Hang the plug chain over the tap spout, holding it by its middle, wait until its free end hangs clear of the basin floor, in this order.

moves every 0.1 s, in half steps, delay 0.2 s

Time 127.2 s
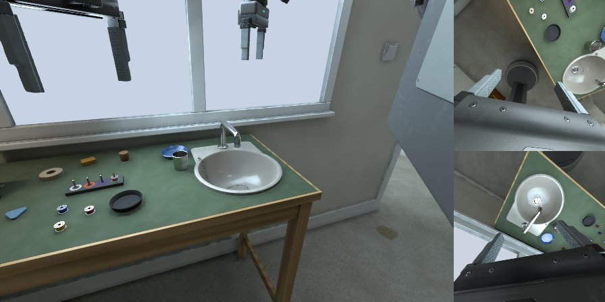C525 R520504419500600500456500410110e579414405 L454510326500600500544500590110e470415265

hold
R500502500 L500502500
R500512500e500512500 L500512500e500512500
R500524500e500524500 L500524500e500524500
R500536500e500536500 L500536498e500536500
R500544500e500542502 L500544500e498542500
R500552498e499548504 L500552500e496548501
R500552498e498548502 L500552500e496548503
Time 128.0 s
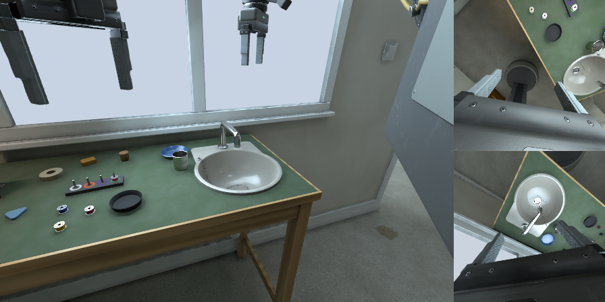C525 R520509419500600500456500410110e579421406 L454515326500600500544500590110e469421265

R500548500e500546500 L500548498e500546500
R500544500e500546500 L500544498e502544500
R500542500e500544500 L500544500e500544500
R500540498e500542500 L500542500e500542500
R500544500e500544500 L500544500e500544500
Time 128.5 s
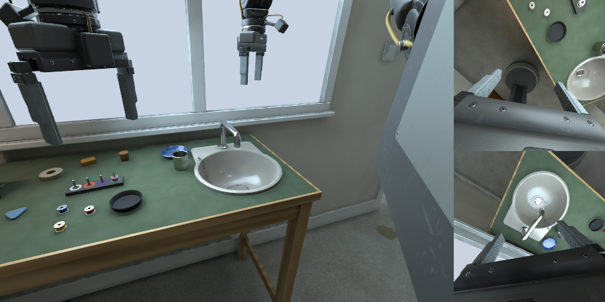C525 R520522419500600500456500410110e579432406 L454528326500600500544500590110e469433266

R500542500e502544498 L500542498e502544498
R502546500e500546500 L500546498e500548500
R500546498e500546500 L500546500e500546500
R500546498e500546500 L500544500e500546500
R500546500e500546500 L500546500e500546500
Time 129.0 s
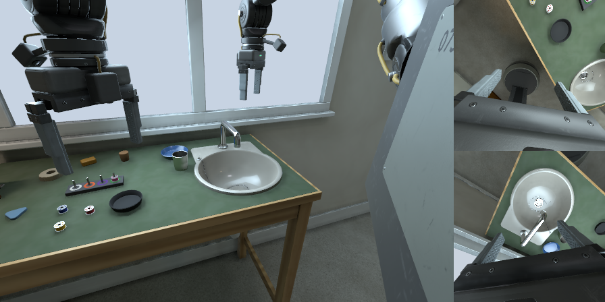C525 R520533419500600500456500410110e579444406 L454539326500600500544500590110e469444266

R500542500e502544500 L500544500e500544498
R500540500e500542500 L502542500e500542500
R500540500e500542500 L502540500e500542500
R502542500e500544500 L500542498e500542500
R500538500e502542498 L500538498e502540498
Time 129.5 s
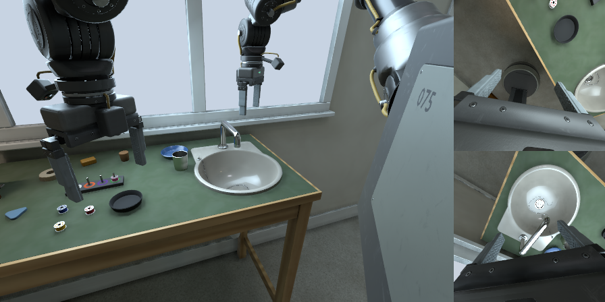C525 R520544419500600500456500410110e579455406 L454550326500600500544500590110e469455266

R500530498e501536494 L500528500e505536497
R500516498e501522494 L500514500e504522497
hold
hold
hold
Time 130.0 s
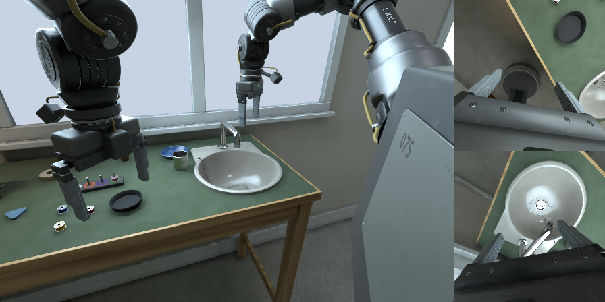C525 R520551419500600500456500410110e580462405 L454557326500600500544500590110e470462265

hold
L500502500
R500502500500498500460
R505508497502486498460e500508508
R511518494503474495460e499516515
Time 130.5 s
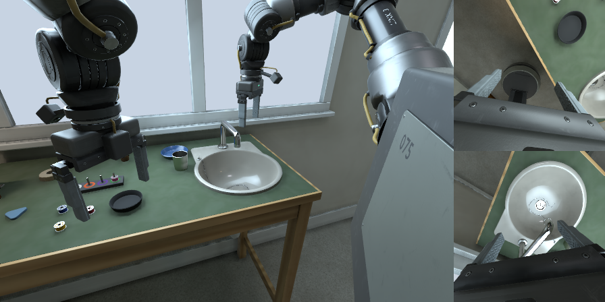C525 R520551419500600500456500410110e579462405 L454557326500600500544500590110e470462265

R513524491505466493460e496514511
R512526489505462493460
R514526489505460493460
R514526489507460493460
R515526491507460493470
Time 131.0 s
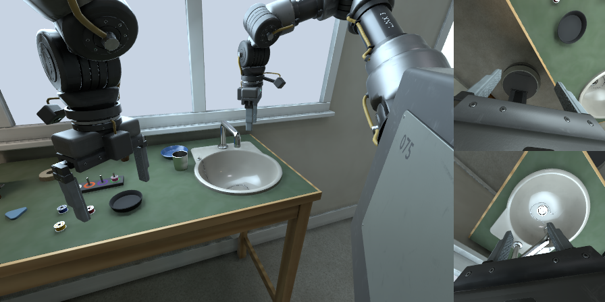C525 R523556417504600504480504402063e578464407 L454557326500600500544500590110e470462265

R513526491505460493500
R513526491505460493500
R512526489505460493500e494514511
R512526489505460493500e498524519
R511526492505460495500
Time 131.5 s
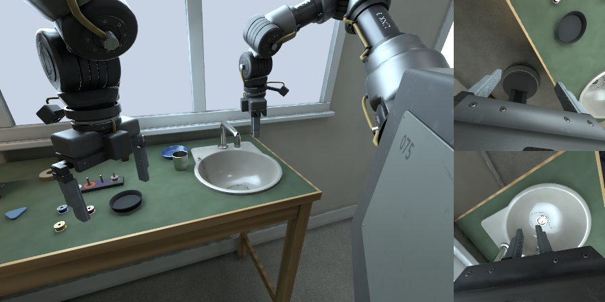C525 R526563415508599511515509402026e576465408 L454557326500600500544500590110e470462265

R511528494505462495500
R509526492505462495500
R508526490505460493500
R509526492505460493500
R509528492505460493500
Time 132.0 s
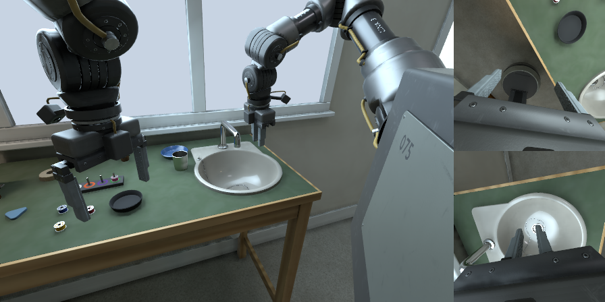C525 R529570413508598518548512413026e574468410 L454557326500600500544500590110e470462265

R507526493505462495500
R507526493505460495500
R505526493505460495500
R505526495505460495500
R503526495505460495500
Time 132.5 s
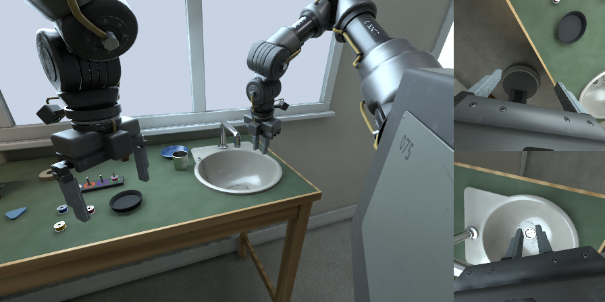C525 R530576411505597525576512436026e570470411 L454557326500600500544500590110e470462265

R503528495505460495500
R501526496505462495500
R499526496505462495500
R497526496505460495500
R496528499505460495500
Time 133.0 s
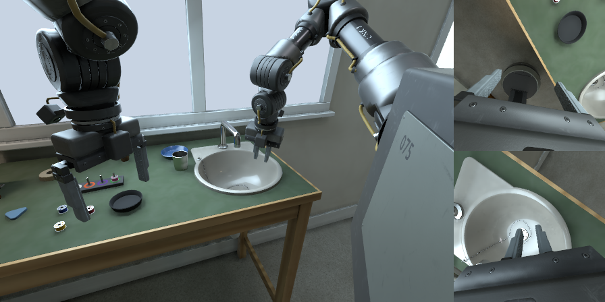C525 R531583410500595530593510466026e566475413 L454557326500600500544500590110e470462265

R494526499505460497500
R492526502505460497500
R490526502505460495500
R489526504505460495500
R485526507507462495500
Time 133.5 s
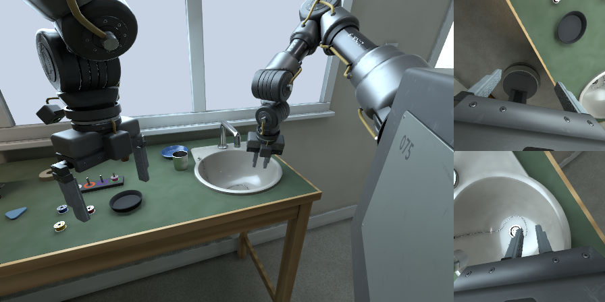C525 R530590410493594534600507501026e564481417 L454557326500600500544500590110e470462265

R483526507507462496500
R481526508507460496500
R482526510505460495500
R480528512505460495500
R478526515505460497500
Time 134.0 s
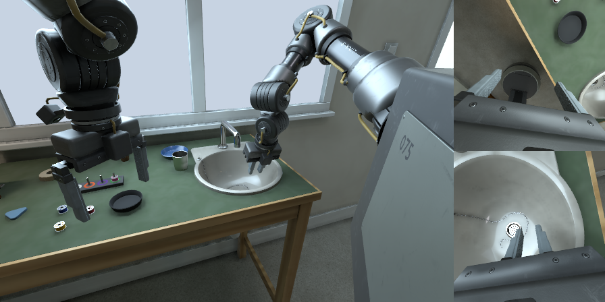C525 R526597412485592535594501535026e563488420 L454557326500600500544500590110e470462265

R480526514507460496500
R480526514507460496500
R478528515507460496500
R479528516507460496500
R481526516507460496500
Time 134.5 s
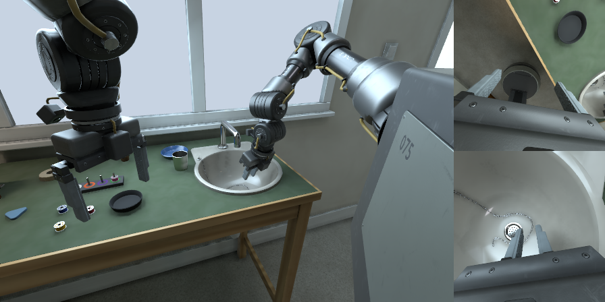C525 R520604416477591534576495565026e568497424 L454557326500600500544500590110e470462265

R483524516507464496500
R484522513506468499500e518518507
R491514508504480499500
R496504503
hold
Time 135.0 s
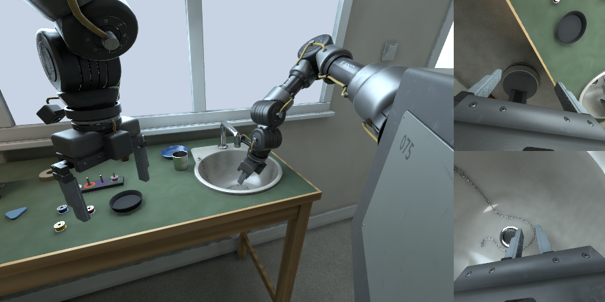C525 R516610419470590531553489584026e572503426 L454557326500600500544500590110e470462265

hold
hold
R496506503502492500500
R491514506504482499500e502506502
R489520508506474499500e502506502
